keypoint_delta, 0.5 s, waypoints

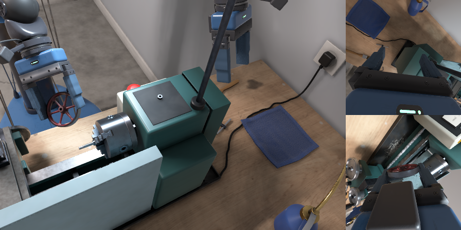R -176 509 399, 41 69 -59, 89 -44 10, 79. L 191 390 462, 27 89 -36, -57 -15 -81, 94. Camera 682, 11 78 62, 99 -14 0

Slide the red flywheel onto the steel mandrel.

R503460419487540588461540496 L500500500
